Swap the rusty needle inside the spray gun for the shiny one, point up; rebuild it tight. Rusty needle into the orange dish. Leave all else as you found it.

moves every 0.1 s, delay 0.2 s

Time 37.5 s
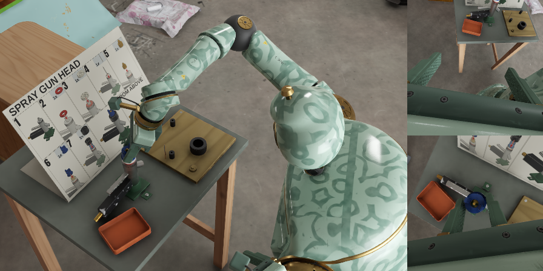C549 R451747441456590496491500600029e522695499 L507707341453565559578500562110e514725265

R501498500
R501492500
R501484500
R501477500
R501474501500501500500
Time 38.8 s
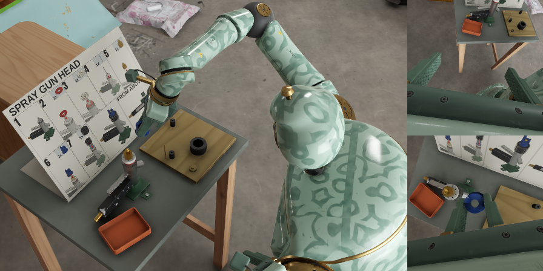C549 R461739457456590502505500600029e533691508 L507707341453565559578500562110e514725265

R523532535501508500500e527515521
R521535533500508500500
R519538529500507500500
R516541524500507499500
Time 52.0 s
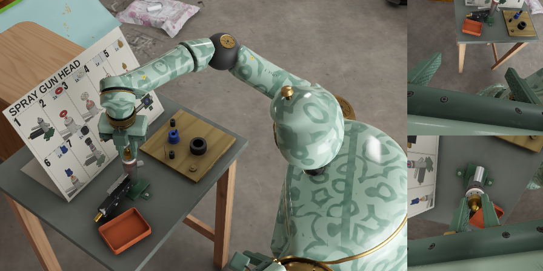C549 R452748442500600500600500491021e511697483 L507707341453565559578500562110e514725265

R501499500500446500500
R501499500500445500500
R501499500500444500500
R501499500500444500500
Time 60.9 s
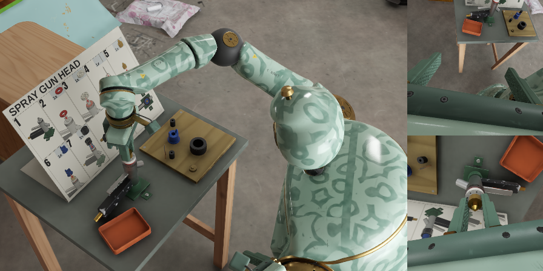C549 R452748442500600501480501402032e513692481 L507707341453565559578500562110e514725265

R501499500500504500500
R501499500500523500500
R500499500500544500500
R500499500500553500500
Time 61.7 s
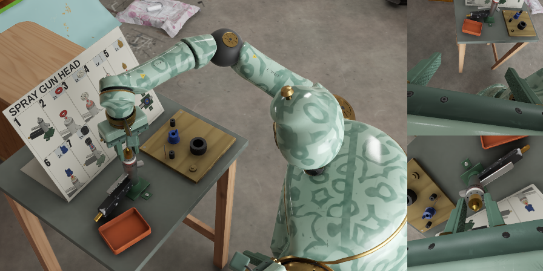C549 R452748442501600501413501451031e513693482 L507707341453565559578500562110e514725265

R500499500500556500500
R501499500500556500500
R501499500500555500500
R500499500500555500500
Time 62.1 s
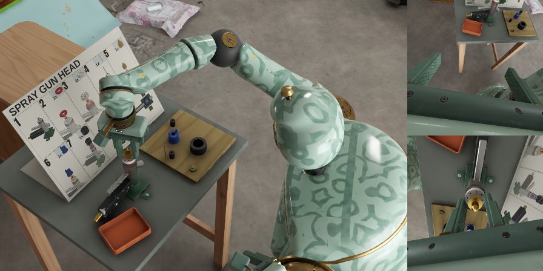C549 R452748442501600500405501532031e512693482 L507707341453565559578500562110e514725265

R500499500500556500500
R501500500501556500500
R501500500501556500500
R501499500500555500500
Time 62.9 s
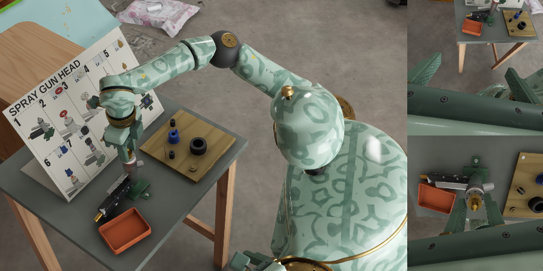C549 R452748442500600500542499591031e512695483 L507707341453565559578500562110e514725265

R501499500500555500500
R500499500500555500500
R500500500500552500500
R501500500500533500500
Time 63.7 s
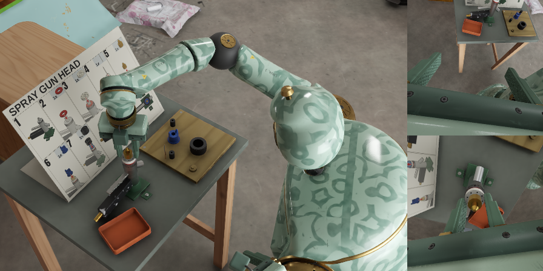C549 R452748442500600500600500491031e512697483 L507707341453565559578500562110e514725265

hold
hold
R501499500500496500500
R501499500500476500500
R501499500500456500500
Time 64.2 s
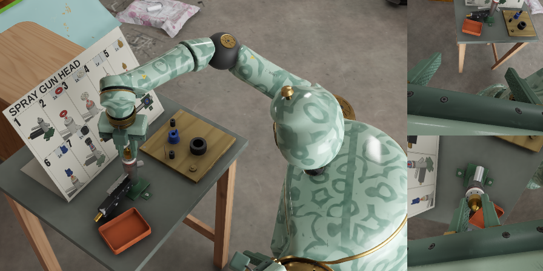C549 R452748442500600500600500490022e511697483 L507707341453565559578500562110e514725265

R501499500500447500500
R501499500500444500500
R501499500500444500500
R501499500500444500500
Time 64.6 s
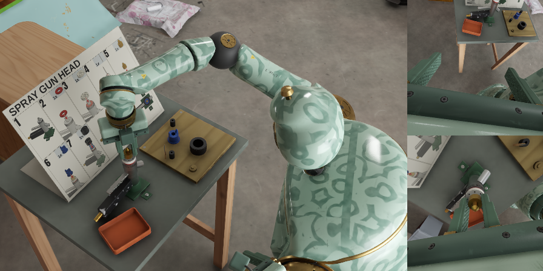C549 R452748442500600500590500544022e512696483 L507707341453565559578500562110e514725265

R501500500500444500500
R501500500500445500500
R501500500500445500500
R501500500500445500500
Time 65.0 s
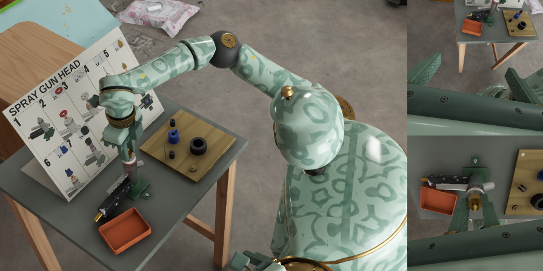C549 R452748442501600500527499596022e512695482 L507707341453565559578500562110e514725265

R501500500500444500500
R501500500500444500500
R501500500500444500500
R501500500500444500500
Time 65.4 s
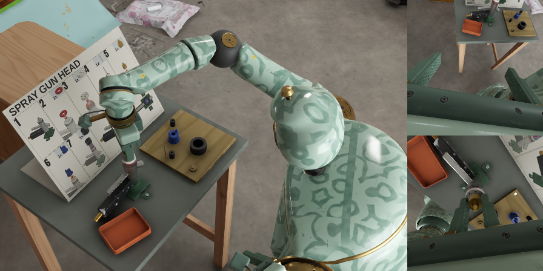C549 R452748442501600501447500585022e512694482 L507707341453565559578500562110e514725265

R501500500500444500500
R501500500499444500500
R501499500499444500500
R501499500500445500500
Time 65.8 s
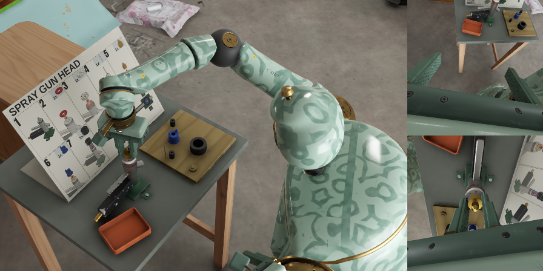C549 R452748441500600501402500517022e512693481 L507707341453565559578500562110e514725265

R501498500500445500500
R501498500500444500500
R501497500500444501500
R501497500500448500500
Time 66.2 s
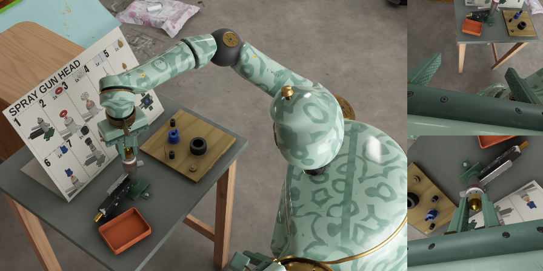C549 R452748441501600501421501439022e513692481 L507707341453565559578500562110e514725265

R501497500500468500500
R500499500500489500500
hold
hold
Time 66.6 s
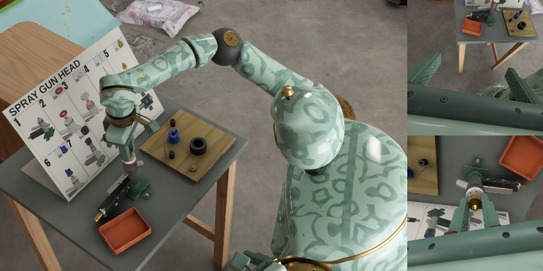C549 R452747442500600501479501402022e513692481 L507707341453565559578500562110e514725265

R501492500
R501484500
R502481502500503500500
R503482506500507500500
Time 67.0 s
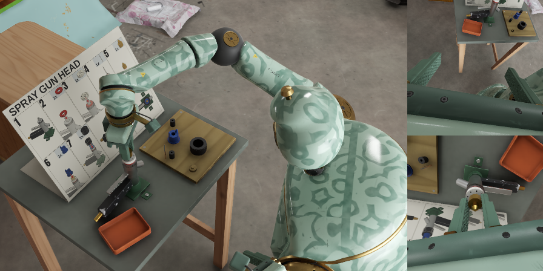C549 R452746442500600501480501402022e513691481 L507707341453565559578500562110e514725265

R504487515500511500500
R507493525500514500500
R511503535500516500500
R513511542500516500500
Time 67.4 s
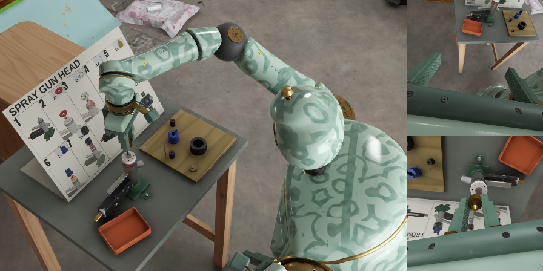C549 R453739445500600501471501404022e515688482 L507707341453565559578500562110e514725265

R513520542500517500500
R512526539500517500500
R511533533500517500500
R509538528500517499500
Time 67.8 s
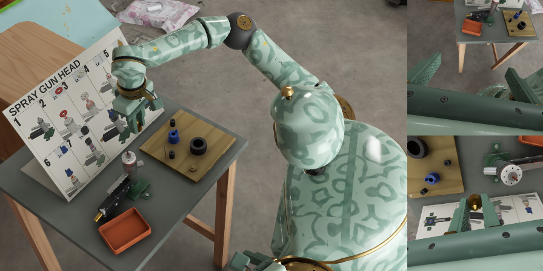C549 R458743461500600500448500415022e522690495 L507707341453565559578500562110e514725265

R507543523500517500500
R505546517500516500500
R504544510500514500500
R502539504501512500500
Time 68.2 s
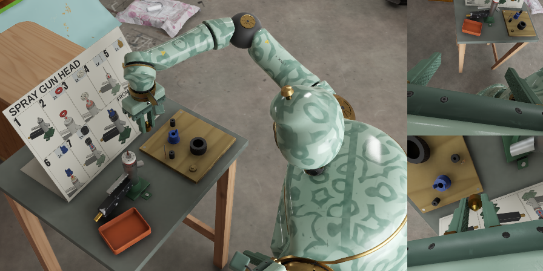C549 R461760474500600500428500431022e526699506 L507707341453565559578500562110e514725265

R501529502501508500500
R500519500
R500510500
R500506500
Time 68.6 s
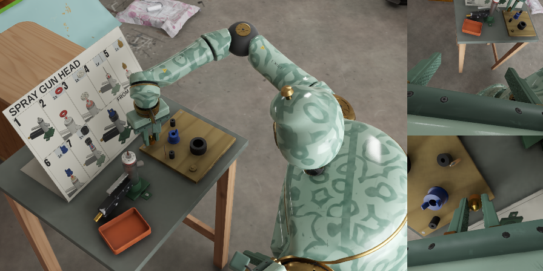C549 R462777477501600501417501445022e525708509 L507707341453565559578500562110e514725265

hold
hold
hold
R501502500500500500514
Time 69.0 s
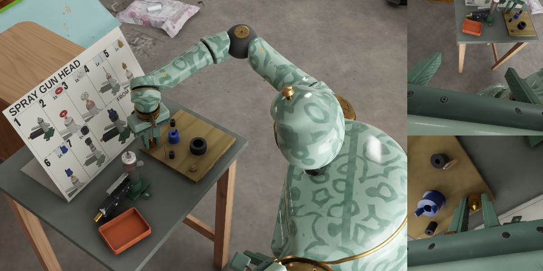C549 R462780477500600501417501445022e525709509 L507707341453565559578500562110e514725265

hold
hold
hold
R500498499499512500500
R500499500499535500500
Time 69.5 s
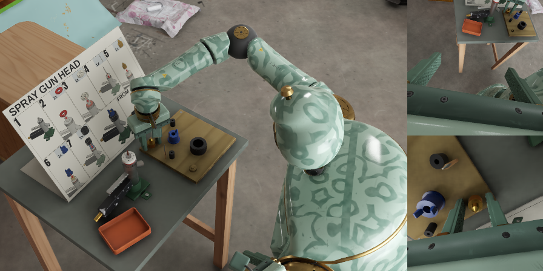C549 R462781477501600501417501445036e525710509 L507707341453565559578500562110e514725265

R501500500500550500500
R501499500501555500500
R500499500500556500500
R500499500500556500500
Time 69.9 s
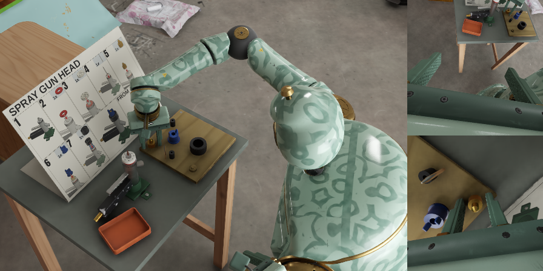C549 R462781477501600500401501486036e525711510 L507707341453565559578500562110e514725265

R501494500500543500500
R501484500500521501500
R500473499500507502500
R500464497499505503500
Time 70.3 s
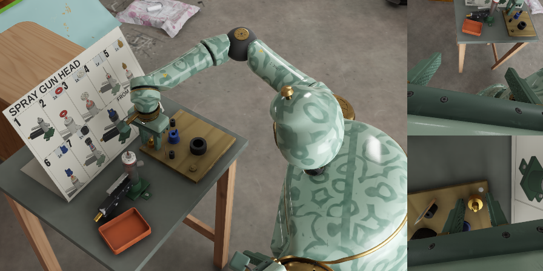C549 R462780477501600500419500558036e525712510 L507707341453565559578500562110e514725265

R499458494497508505486
R497456489496511506500e508481500
R495458483496512507500e506480497
R493461477496513508500e502484495
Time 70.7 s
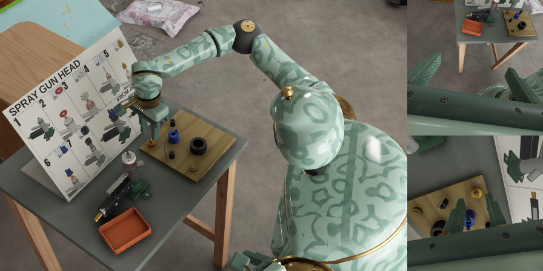C549 R462765476496600498426498568022e528706511 L507707341453565559578500562110e514725265

R492464473495514509500
R491468470495515509500
R489471466495514509500
R488475463495514509500
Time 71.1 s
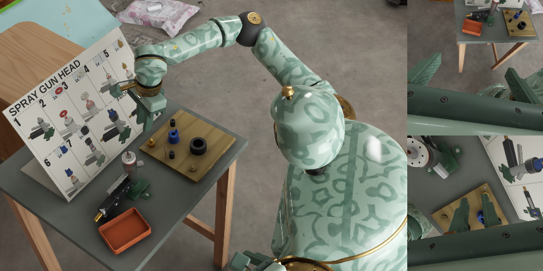C549 R459748467483598494442495581022e530699509 L507707341453565559578500562110e514725265

R488480463495515509500
R489486465495514509500
R491494471496514508500
R494502480496514508500
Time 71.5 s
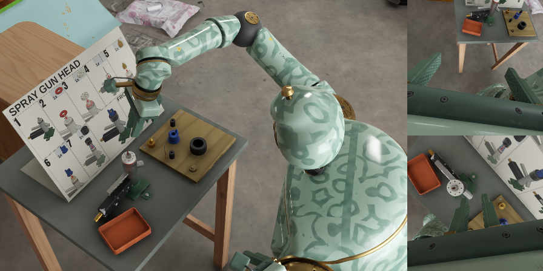C549 R454738451468595492462495592022e525695503 L507707341453565559578500562110e514725265

R497508489495513508500
R499512496495512508500
R500511499497509506500
hold
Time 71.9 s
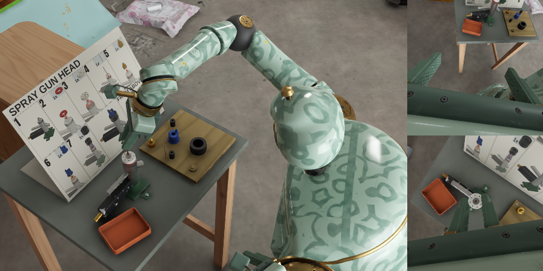C549 R451738442456589494482498598022e522696500 L507707341453565559578500562110e514725265

hold
hold
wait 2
R501500501
hold
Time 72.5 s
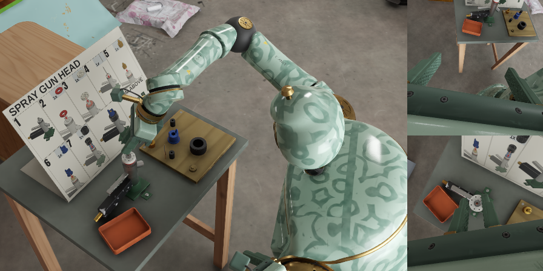C549 R451741441451587496490499600022e522698501 L507707341453565559578500562110e514725265

hold
hold
R500506500
R500513500
R500513500
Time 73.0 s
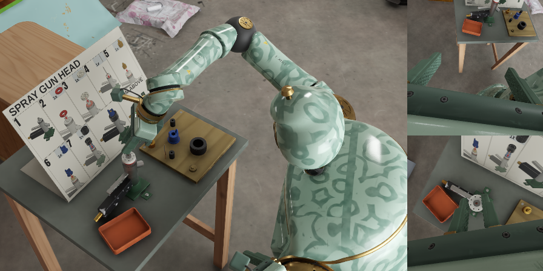C549 R451741442451587496490499600022e523698501 L507707341453565559578500562110e514725265

R501509500
hold
R501501500
hold
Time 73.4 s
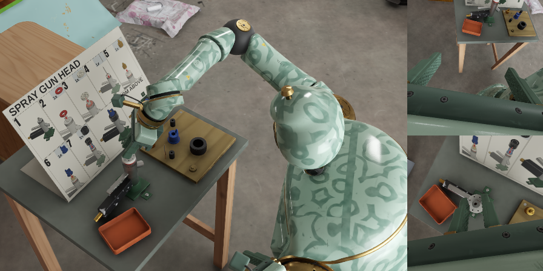C549 R451746442451587496490499600022e522700502 L507707341453565559578500562110e514725265

R500499500500500500478
R500499500
hold
hold
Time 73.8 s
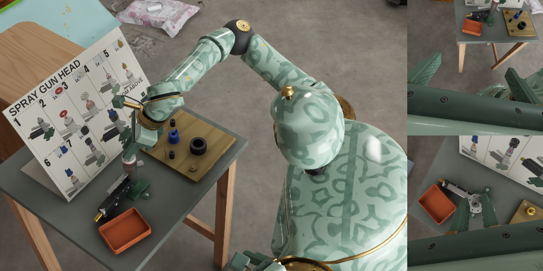C549 R451746441451587495490500600006e522701502 L507707341453565559578500562110e514725265

R501496500
R501488500
R501480500
R501477500
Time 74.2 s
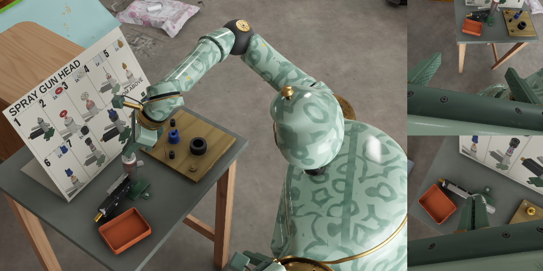C549 R451746441451587496490500600003e522700502 L507707341453565559578500562110e514725265

R501475500
R501475500
R502476499501499500500
R502480497502496498500
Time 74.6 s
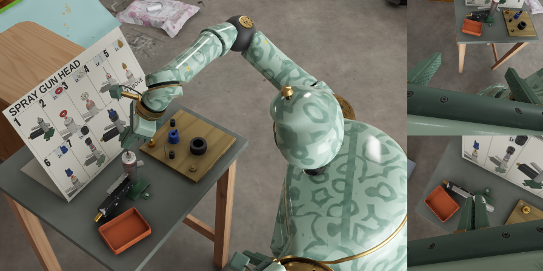C549 R451737442451587495490500600003e523697501 L507707341453565559578500562110e514725265

R500489491503492495500
R498500483504489493500
R499507476505487492500
R500512471505486491500
